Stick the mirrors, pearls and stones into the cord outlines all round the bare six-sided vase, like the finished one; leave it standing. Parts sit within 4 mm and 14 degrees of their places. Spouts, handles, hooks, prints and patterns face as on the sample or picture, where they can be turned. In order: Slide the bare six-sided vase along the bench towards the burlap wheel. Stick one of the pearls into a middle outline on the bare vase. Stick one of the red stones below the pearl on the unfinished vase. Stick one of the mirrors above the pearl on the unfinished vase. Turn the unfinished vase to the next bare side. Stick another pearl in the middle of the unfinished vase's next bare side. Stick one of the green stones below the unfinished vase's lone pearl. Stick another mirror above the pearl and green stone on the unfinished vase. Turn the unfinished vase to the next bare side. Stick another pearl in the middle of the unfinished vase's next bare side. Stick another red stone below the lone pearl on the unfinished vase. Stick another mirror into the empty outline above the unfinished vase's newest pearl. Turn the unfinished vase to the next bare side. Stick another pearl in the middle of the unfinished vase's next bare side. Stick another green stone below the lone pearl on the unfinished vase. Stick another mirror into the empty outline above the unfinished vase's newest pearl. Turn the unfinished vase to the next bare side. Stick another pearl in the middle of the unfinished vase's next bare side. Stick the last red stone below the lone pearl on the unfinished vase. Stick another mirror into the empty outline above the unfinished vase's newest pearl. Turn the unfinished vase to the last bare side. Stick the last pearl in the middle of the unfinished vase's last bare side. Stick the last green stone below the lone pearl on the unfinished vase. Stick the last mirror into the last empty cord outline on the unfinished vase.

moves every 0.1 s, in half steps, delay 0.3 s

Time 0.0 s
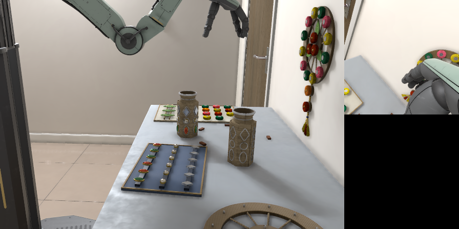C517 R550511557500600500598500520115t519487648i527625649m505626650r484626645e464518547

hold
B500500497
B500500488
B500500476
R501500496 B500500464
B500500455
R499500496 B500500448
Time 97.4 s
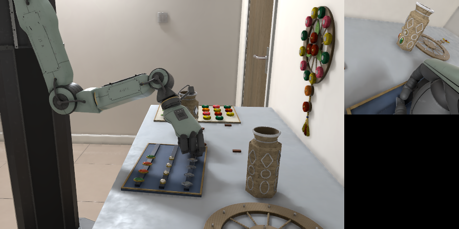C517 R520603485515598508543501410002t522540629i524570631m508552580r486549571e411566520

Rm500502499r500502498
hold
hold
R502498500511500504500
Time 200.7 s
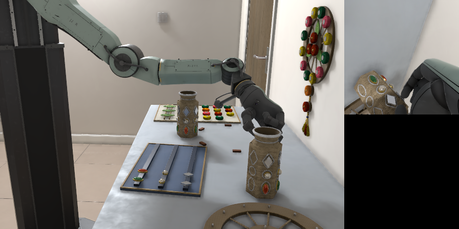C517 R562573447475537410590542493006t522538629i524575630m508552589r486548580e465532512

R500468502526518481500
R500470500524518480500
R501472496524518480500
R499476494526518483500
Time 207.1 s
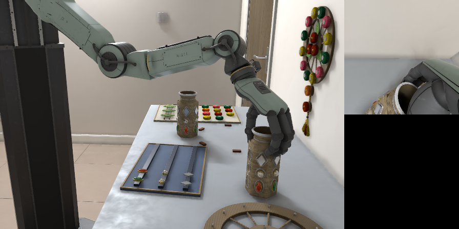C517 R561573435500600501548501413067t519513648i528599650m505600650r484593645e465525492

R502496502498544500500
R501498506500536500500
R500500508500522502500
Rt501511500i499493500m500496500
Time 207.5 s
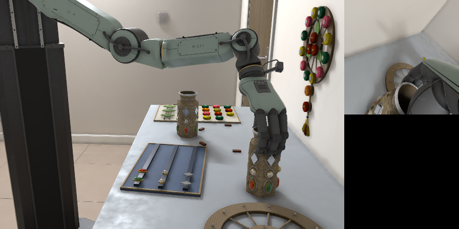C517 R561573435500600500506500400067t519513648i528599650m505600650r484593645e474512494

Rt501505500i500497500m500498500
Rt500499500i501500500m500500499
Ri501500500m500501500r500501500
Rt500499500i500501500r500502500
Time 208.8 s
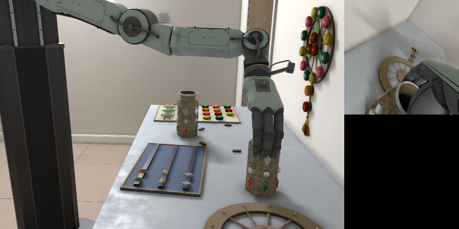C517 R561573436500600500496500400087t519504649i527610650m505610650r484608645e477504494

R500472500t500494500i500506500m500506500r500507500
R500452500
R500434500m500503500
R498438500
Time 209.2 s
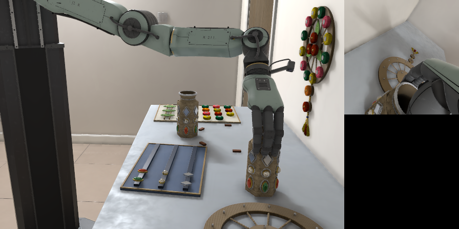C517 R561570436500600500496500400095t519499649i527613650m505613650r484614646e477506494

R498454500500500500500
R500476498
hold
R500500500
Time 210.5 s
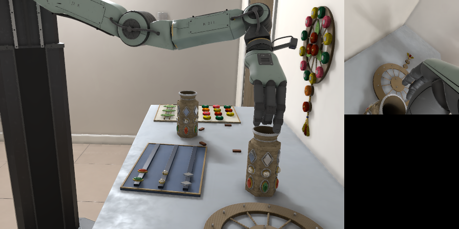C517 R561557436500600500496500400085t519489648i522623649m506564621r484566627e477506494

Rm500499493r500500493
Rr500500495
R498500500t500502500i499499500
R490500500500494500500t500505501i499495501m500500499
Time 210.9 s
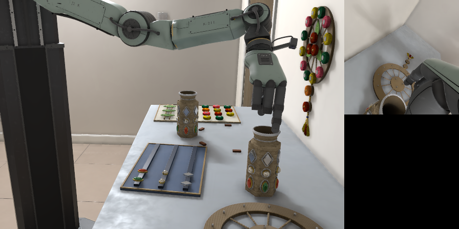C517 R561557436500600500496500400082t519487648i520624649m508552592r486548582e477506494

R479502502500486498500t500508501i500493501
R469504504500482498500t500509501i500493500
R462504507500478500500t500510500i500495498
R458504508502474500500t500510500
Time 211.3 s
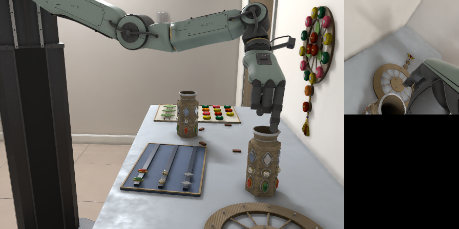C517 R559557436500600500501500400072t519493648i519614651m508552590r486548580e474513494

R454508507502470498500t500511500i500496499
R450512506502466498500t500509498i500493500
R448516506502464500500t500510492i500490496
R448518506500464500500t501510485i500490490
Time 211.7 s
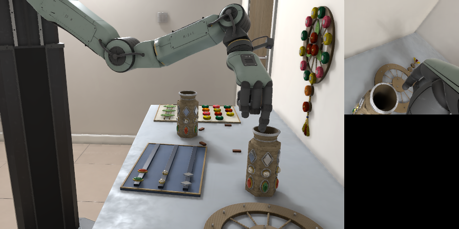C517 R550558438501600501521500402056t519506649i519608650m508552590r486548580e463529495

R448520506500464498500t502510482i501491485
R449524508502464498500t502506488i502492485
R452528507502466498500t501506495i502491491
R452532505502466500500t501508499i502491497
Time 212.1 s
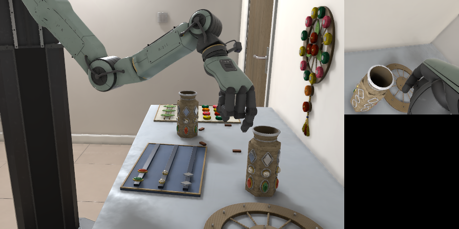C517 R539562440502600501547500412034t521520634i520594639m508552590r486548580e449543495

R454536507502464500500t500510500i501490500
R454538507502464498500i501490500
R454538505502466498500i500495500
R456538506502466498500t501504500i501496500
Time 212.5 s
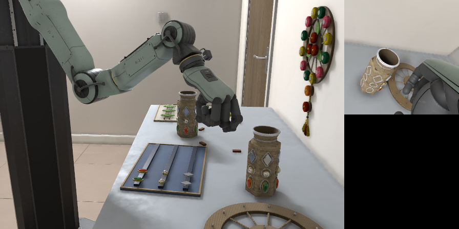C517 R528569441502600502569501428018t522530629i523582631m508552590r486548580e437552496

R458540506502464498500t500497499i500498499r500500499
R458542506502464498500t501499498i501495498m500500498r500501498
R456540506502466498500t500499500i500499500m500501500r500501500
R456540506502466498500t500503501
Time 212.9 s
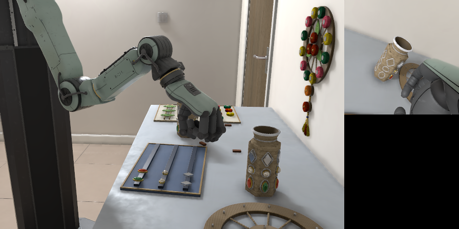C517 R517578443502600504588500452012t522533629i524575630m508552590r486548580e425558496

R458540504502464500500t500504501m500500501r500500501
R458540504500464500500t500501499i500499499
R456540506502464498500t500504498i501495498m500500498r500500498
R456540507502464498500t500501500i500501500m499500500r500499500
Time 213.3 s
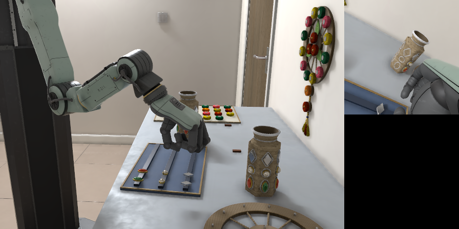C517 R509586444502600506597500475009t522535629i524575631m508553590r486549580e417561497

R462536507502468500500t500501500i500499500m500500501
R471530504502476500500t500500501i500503501m500500501r500500501
R482516500500486500500i500501501
R494506501500494500500
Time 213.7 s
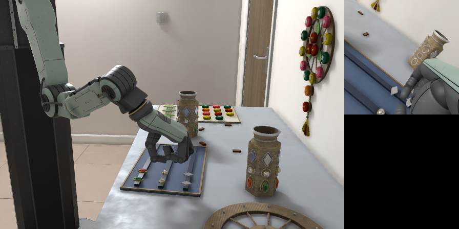C517 R499595446501600507600499501006t522537628i524573630m507552589r486548580e412562497

hold
hold
R502504511
R504510523
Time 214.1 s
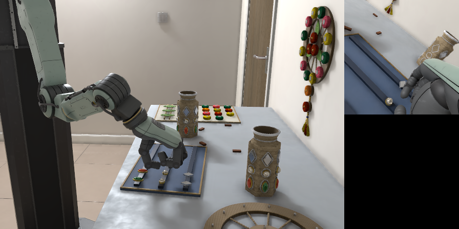C517 R497597446501600507600498508007t522537629i524574631m508552589r486548580e411562496

R505518525
R504524521
R502524511
R500516502
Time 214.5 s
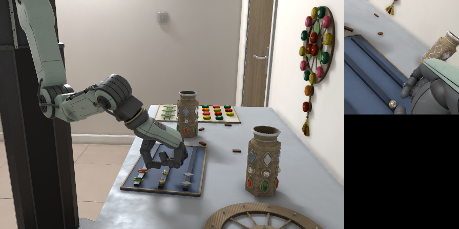C517 R498599450501600507600499508007t522537629i524574631m508552589r486549580e410563499

R500508500
hold
hold
Rt500502500i500498500
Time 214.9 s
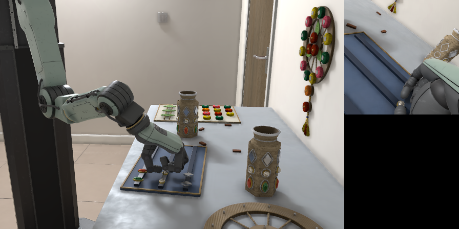C517 R498603451501600507600499508007t522537629i524574631m508552589r486549580e409564500

Rt500505500i500495500
Ri500495500
Rt500504500i501495500
Rt500498500i501495500
Rt500500499i500498499
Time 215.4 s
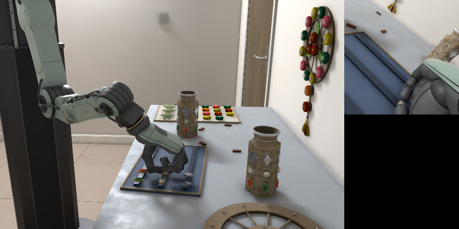C517 R498603451501600507600499508002t522540629i524570631m508552589r486549580e409564500

Rt500503497i500497497m500500498r500500498
Rt500505497i500496496m500500496r500500496
Ri501496498
Rt501505498i501495498m500500496r500500496
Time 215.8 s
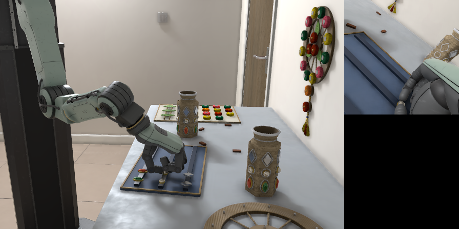C517 R498603451501600507600499508002t522540629i524569631m508553589r486549579e409564500

Rt501503499i501497499m500500496r500500497
Rm500500496r500500497
Rm500500497r500501497
Ri500498499r500501499
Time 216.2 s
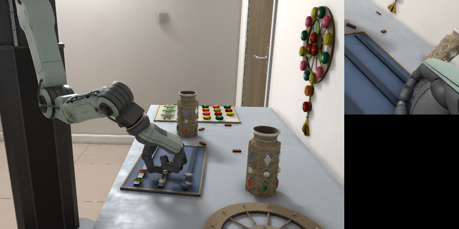C517 R498603451501600507600499508002t522540629i525569631m508553584r486549574e409564500

Rt500501500i500499500m500500501r500500501
Rt500499500i500501500m500500502
hold
Rt500498500i500502500
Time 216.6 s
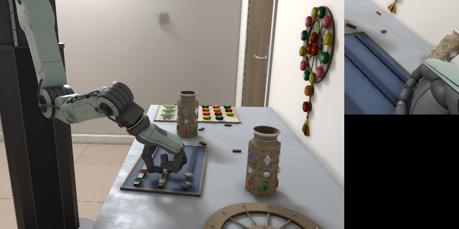C517 R498603451501600507600499508002t523540629i525569631m508553581r486549572e409564500

Rt500498500i499504500m500500503r500499503
Rt500499500m500500505r500499505
Rt500501500m500500505r500500505
Rt500503500i500497500m500500504r500500504
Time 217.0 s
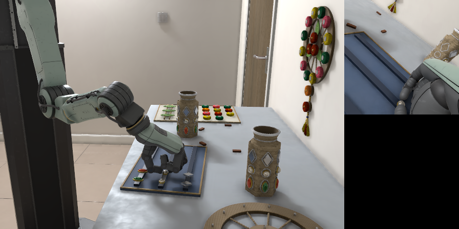C517 R498603451501600507600499508005t522538629i525571631m508553583r486549574e409564500

Rt500506500i501495500
Ri501494500
Rt500504500i501494500
Rt500501499i500497498r500500499
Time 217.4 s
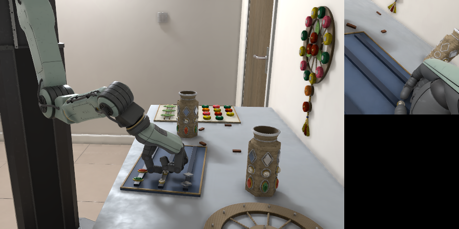C517 R498603451501600507600499508002t522541629i524571631m508552589r486548580e409564500

Rt500503497i500496496m500500497r500501497
Rt501505496i501494495m500500496r500500496
Rr500500496
Rt501506498m500500496r500500497
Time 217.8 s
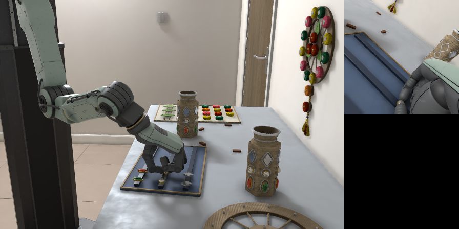C517 R498603451501600507600499508001t522541629i524570631m508553588r486549578e409564500

Ri501493497m500500496r500500497
Rm500500496r500501497
R500500500500500502500m500500496r500501497
R502498500500500512500m500500496r500501497
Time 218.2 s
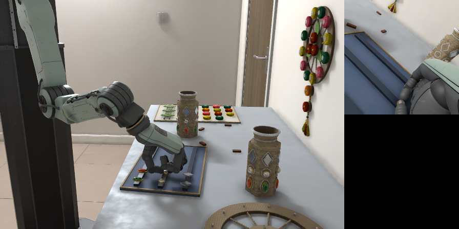C517 R498603451501600507600499508001t522541629i524570631m508553582r486548574e409564500

R502496500498500520500
R502490500499500516500t500507497m500501497r500501497
R502480500498498510500
R505470503487496506500
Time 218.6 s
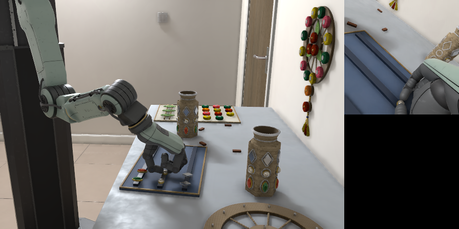C517 R498603451493600506599507508001t522541630i524569631m508553578r486550570e412563499

R515466507476494506500t501507496r500501499
R533472511470490508500
R549480510465490509500
R559488510466490507500
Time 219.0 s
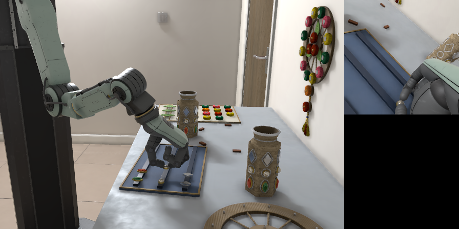C517 R499597451487599497599513509002t522541629i524569631m508554576r486551568e415562499

R561490510466490507500
R559492512466490507500
R559492512466490507500
R559492512466490507500
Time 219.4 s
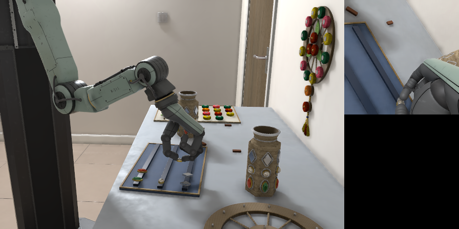C517 R511594452481594470597523512002t522541629i524569631m508554576r486551568e424560502

R561492510466488506500
R561494510466488506500
R559494510466490507500
R559494510466490507500
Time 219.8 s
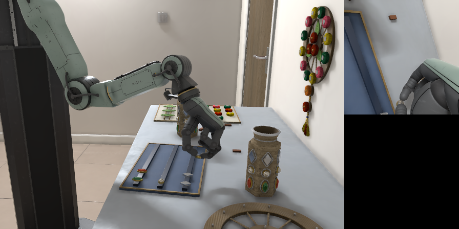C517 R524591453479582446594532512002t522541629i524569631m508554576r486551568e432557506

R559494510466488506500
R559496510466488506500
R560498508466490507500
R564496507466490507500
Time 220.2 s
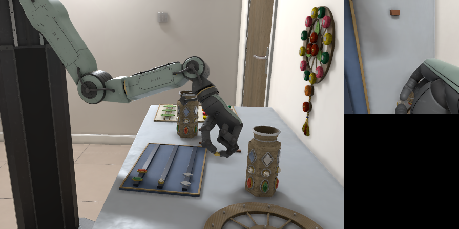C517 R538589455480564426591541510002t522541629i524569631m508554576r486551568e441552511

R569498503468490506500
R561502500468490506500
R550504496468490506500
R535508491468490506500
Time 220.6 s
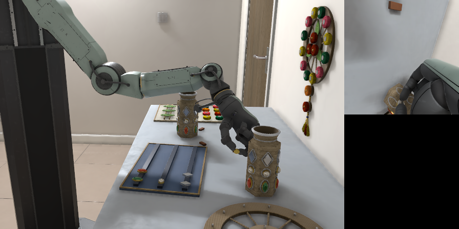C517 R552587455482541411588548505002t522541629i524569631m508554576r486551568e453544514

R523512486470488506500
R514516482474490507500
R504518478476492506500
R501514484485494503500
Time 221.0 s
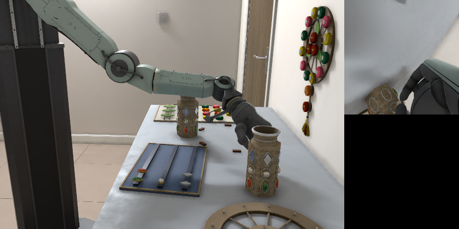C517 R561587453488517402585553499002t522541629i524569631m508554576r486551568e462535517

hold
hold
R498500500500500500500
hold
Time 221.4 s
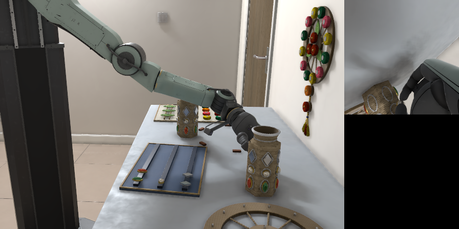C517 R562590450491505401583555495002t522541629i524569631m508554576r486551568e467531516

hold
R500500492500498500500
R498498481
R497498475500498500500
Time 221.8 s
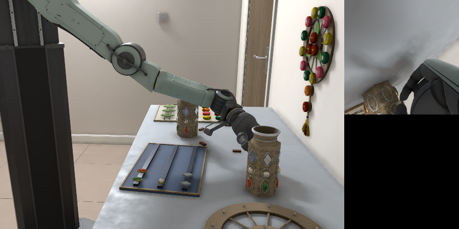C517 R562590450492505400583555496002t522541629i524569631m508554576r486551568e466531516

R498500477
R499500484
R500498490
R499498494
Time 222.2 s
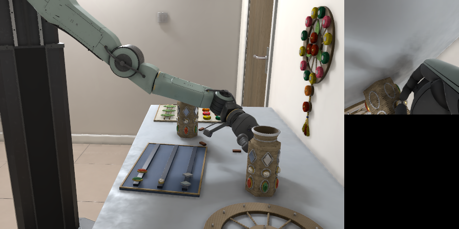C517 R562589446493505400583555497002t522541629i524569631m508554576r486551568e465532514

hold
R501500496
Rt502506497i501495498
Rt501503499i501498499
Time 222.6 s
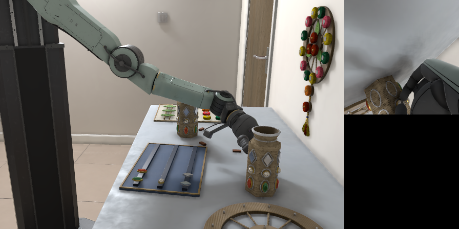C517 R562589444493505400583556497002t522541629i524569631m508554576r486551568e465532513

Rt499500500i500501500
R498500500t500499500
hold
Rt500498500i500501500
Rt500497500i500502500
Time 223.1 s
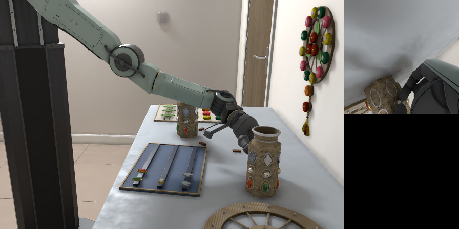C517 R562589444493505400583555497002t522541629i524570631m508554576r486551568e465532513

Rt500498500
Rt500501500i499503500m500499506r500498505
Rt500501500m500498509r500497508
Rm500499509r500497508
Rm500500507r500499506
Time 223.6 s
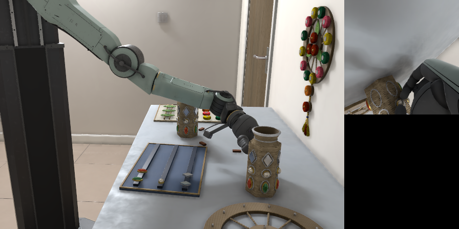C517 R562589444493505400583555497005t522538629i524572631m508553578r486551569e465532513

Ri500499499m500500503r500500504
Rm500501503
hold
Ri500501500r500500501
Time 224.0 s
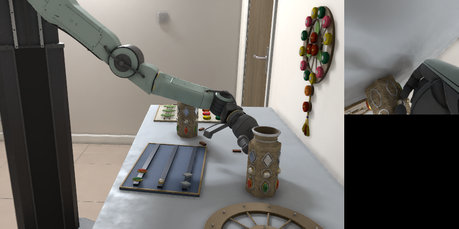C517 R562589444493505400583555497005t522539629i524574631m508552588r486548579e465532513

R498498508500500498500t500499500
R494498519503504495500
R485494524506510489500
R474488519510518480500
R469490514513522474500
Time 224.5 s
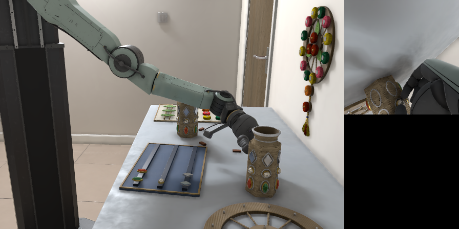C517 R561589445492506400584555497006t522539629i524574631m508553590r486548580e463534514

R469490512513522474500
R471490511511522476500
R472490509511524474500
R470492506513524474500
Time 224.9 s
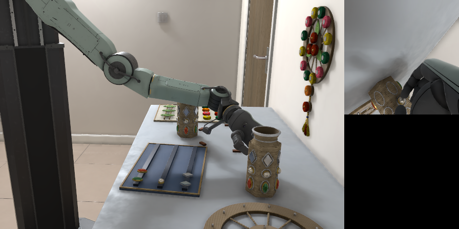C517 R555588449481516403591541489007t522538629i524574631m508553590r486548580e457541516

R469494504513524474500
R467496504513524474500
R464498505511522474500
R458500504511522476500
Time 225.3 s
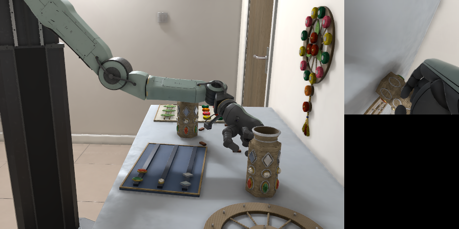C517 R548586452468533411594522475007t522538629i524574631m508553590r486548580e453545517

R457500502513524476500
R453500501513524474500
R451502500513524474500
R451504500513522474500
